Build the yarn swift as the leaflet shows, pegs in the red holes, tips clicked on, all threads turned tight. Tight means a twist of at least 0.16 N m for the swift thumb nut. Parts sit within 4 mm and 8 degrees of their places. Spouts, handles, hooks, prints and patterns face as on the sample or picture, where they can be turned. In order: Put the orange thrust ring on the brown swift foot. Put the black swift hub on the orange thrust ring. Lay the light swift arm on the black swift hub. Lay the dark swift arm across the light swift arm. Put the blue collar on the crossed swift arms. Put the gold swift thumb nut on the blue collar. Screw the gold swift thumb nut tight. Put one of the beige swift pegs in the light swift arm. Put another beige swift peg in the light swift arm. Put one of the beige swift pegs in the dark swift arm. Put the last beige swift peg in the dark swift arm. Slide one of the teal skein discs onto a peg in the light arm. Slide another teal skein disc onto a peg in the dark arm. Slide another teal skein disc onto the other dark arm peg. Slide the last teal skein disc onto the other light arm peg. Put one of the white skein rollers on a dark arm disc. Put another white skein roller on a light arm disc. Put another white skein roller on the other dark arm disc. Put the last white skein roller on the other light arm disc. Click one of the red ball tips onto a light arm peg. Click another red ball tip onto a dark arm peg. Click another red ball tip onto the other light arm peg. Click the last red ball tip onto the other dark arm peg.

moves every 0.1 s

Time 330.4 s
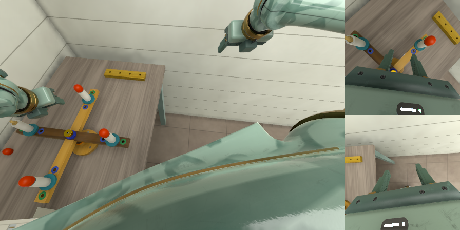C562 R550586358498586550600500504068e618539302 L393611314477586545589500546046e367543230

L475518453499488500500
L472518457500488500500
L467519460500487500500
L462520466499487500500
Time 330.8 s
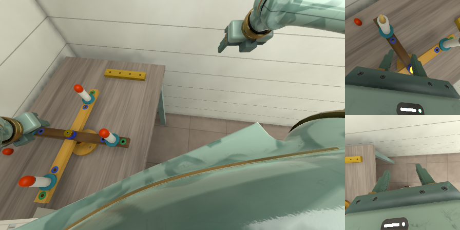C562 R550586358498586550600500504068e618539302 L380619295469587540579500562046e365545213

L459520472499488501500
L455519478500488501500
L452518484500487500500
L450518490500487500500e500499500
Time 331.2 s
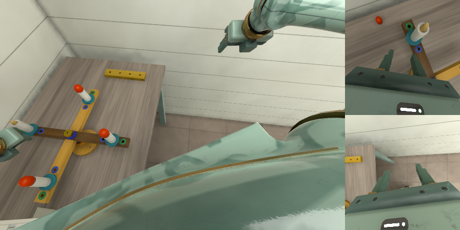C562 R550586358498586550600500504068e618539302 L361627285462587533566500575046e365546205

L450518495500488500500
L450516500500488501500
L450517503500487500500
L450517504500487500500
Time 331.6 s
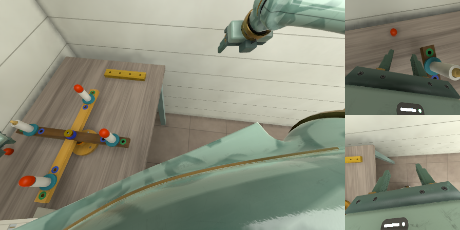C562 R550586358498586550600500504068e618539302 L339635285457587525551500586046e365547210

L451519504500488500500
L454521504500488501500
L460522504500489501500
L472523503500492501500
